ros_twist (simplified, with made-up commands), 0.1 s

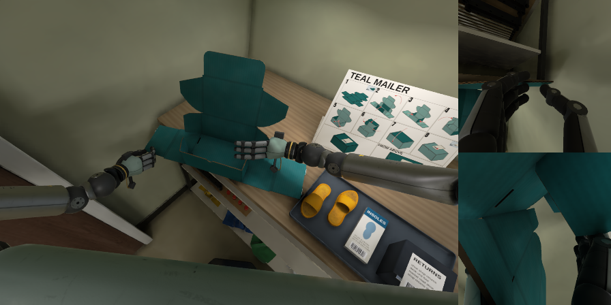R 577 -11 922, 30 94 -18, -83 35 43, 126, tips 0 -81 142, 23 84 141, 0 77 145, -23 77 145. L 549 391 829, 87 -15 -47, 17 99 1, 17, tips 0 18 145, 23 -17 147, 0 -17 147, -23 -16 147. Base. Head 6 54. Camera 125 8 1481, 58 6 -81, 10 -99 0

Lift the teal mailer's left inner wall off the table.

right_twist: {linear: {x: 0.000, y: 0.000, z: 0.000}, angular: {x: 0.00, y: 0.00, z: 0.00}}
right_gripper: {position: 0.126}
right_thumb: {thumb_x: 0.000, thumb_y: 0.000, thumb_z: 0.000}
right_index: {index_x: 0.000, index_y: 0.000, index_z: 0.000}
right_middle: {middle_x: 0.000, middle_y: 0.000, middle_z: 0.000}
right_ring: {ring_x: 0.000, ring_y: 0.000, ring_z: 0.000}
left_twist: {linear: {x: 0.091, y: -0.031, z: -0.111}, angular: {x: 0.00, y: 0.00, z: 0.00}}
left_gripper: {position: 0.016}
left_thumb: {thumb_x: 0.000, thumb_y: 0.000, thumb_z: 0.000}
left_index: {index_x: 0.000, index_y: 0.000, index_z: 0.000}
left_middle: {middle_x: 0.000, middle_y: 0.000, middle_z: 0.000}
left_ring: {ring_x: 0.000, ring_y: 0.000, ring_z: 0.000}
cmd_vel: {linear: {x: -0.001, y: 0.000}, angular: {z: 0.01}}
head: {pan: 0.00, tilt: 0.00}
